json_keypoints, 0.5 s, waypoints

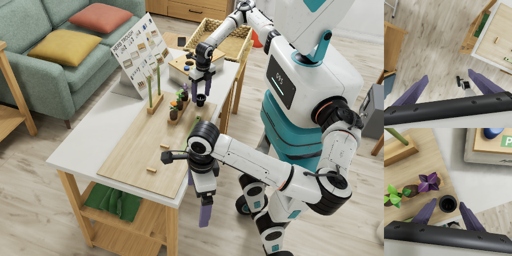R 307 -394 862, 0 1 -100, -88 -47 0, 74. L 504 327 1088, 0 0 -100, 0 -100 0, 128. Base. Camera 660 810 1874, -18 -69 -70, -98 22 4
{"right": {"points": [306.8, -394.7, 981.8, 348.2, -371.9, 861.9, 265.4, -416.2, 861.7]}, "left": {"points": [504.4, 326.9, 1207.8, 504.5, 252.9, 1087.9, 504.3, 400.9, 1087.8]}, "base": [0.0, 0.0, 0.000]}

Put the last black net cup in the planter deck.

{"right": {"points": [306.5, -393.9, 982.1, 335.6, -378.8, 862.2, 278.4, -409.4, 862.0]}, "left": {"points": [504.6, 327.1, 1207.9, 504.6, 253.0, 1088.0, 504.4, 401.0, 1087.9]}}
